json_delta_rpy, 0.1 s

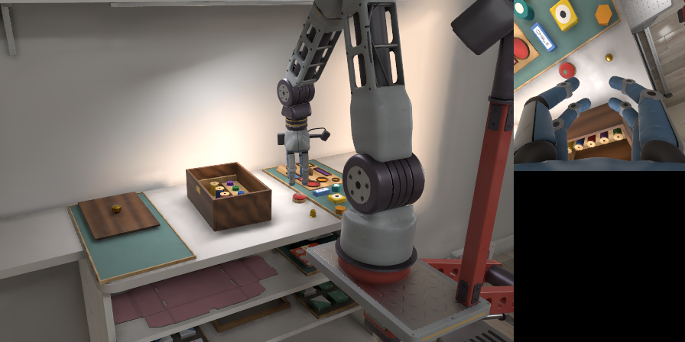R 272 -366 113, -7 -2 -100, 46 89 -5, 42, tips 19 -36 147, 18 22 147, -18 22 146, -18 -22 146. Base. Camera 953 686 601, -43 -83 -35, -89 46 0

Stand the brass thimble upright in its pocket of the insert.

{"arm": {"position": {"x": -4.4, "y": 5.5, "z": -11.7}, "rotation": {"roll": -0.1, "pitch": -0.9, "yaw": -5.4}, "grip": 0.26, "thumb": {"thumb_x": 0.0, "thumb_y": 4.3, "thumb_z": 0.1}}}
